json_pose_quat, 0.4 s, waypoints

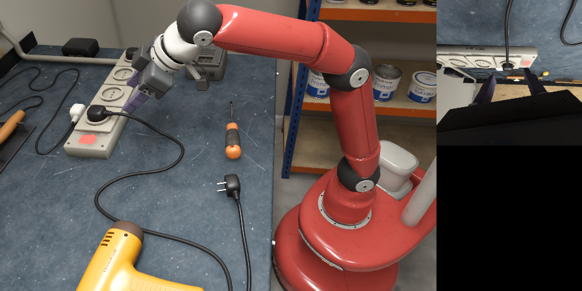R 567 -287 969, 47 -51 -72, 57 80 -19, 60. Camera 771 291 1386, -42 -58 -70, -80 61 -2
{"arm": {"position": [0.567, -0.287, 0.969], "rotation": [0.316, 0.250, 0.894, -0.195], "gripper": 0.060}}

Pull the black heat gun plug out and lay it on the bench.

{"arm": {"position": [0.594, -0.326, 0.970], "rotation": [0.360, 0.351, 0.851, -0.150]}}
